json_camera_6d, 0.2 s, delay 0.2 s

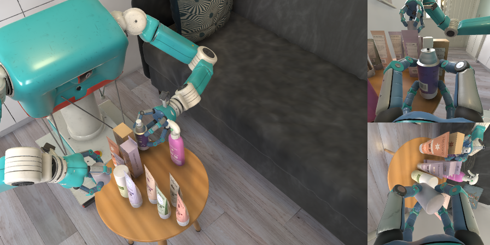R -215 129 864, 51 19 84, 86 -20 -47, 38, tips 0 -26 123, 25 0 122, 0 26 122, -26 0 123. L -127 37 1058, -66 60 -45, -58 -79 -20, 55, tips 0 33 123, 35 0 123, 0 -35 123, -34 0 123. Camera 1447, -5 -66 -75
{"right": {"position": [-0.215, 0.129, 0.864], "rotation": [-0.084, -0.960, 0.266, 0.858, -0.205, -0.470], "gripper": 0.038, "thumb": [0.000, -0.026, 0.123], "index": [0.025, 0.000, 0.122], "middle": [0.000, 0.026, 0.122], "ring": [-0.026, 0.000, 0.123]}, "left": {"position": [-0.127, 0.037, 1.058], "rotation": [0.477, -0.124, -0.870, -0.578, -0.790, -0.204], "gripper": 0.055, "thumb": [0.000, 0.033, 0.123], "index": [0.035, 0.000, 0.123], "middle": [0.000, -0.035, 0.123], "ring": [-0.034, 0.000, 0.123]}}

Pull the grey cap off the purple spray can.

{"right": {"position": [-0.208, 0.201, 0.901], "rotation": [-0.106, -0.956, 0.272, 0.863, -0.225, -0.453], "gripper": 0.024, "thumb": [0.000, -0.008, 0.116], "index": [0.005, -0.001, 0.113], "middle": [-0.002, 0.005, 0.113], "ring": [-0.003, -0.001, 0.112]}, "left": {"position": [-0.126, 0.046, 1.070], "rotation": [0.480, -0.126, -0.868, -0.580, -0.788, -0.207], "gripper": 0.040, "thumb": [0.000, 0.021, 0.119], "index": [0.016, 0.000, 0.118], "middle": [0.002, -0.017, 0.118], "ring": [-0.016, 0.000, 0.118]}}
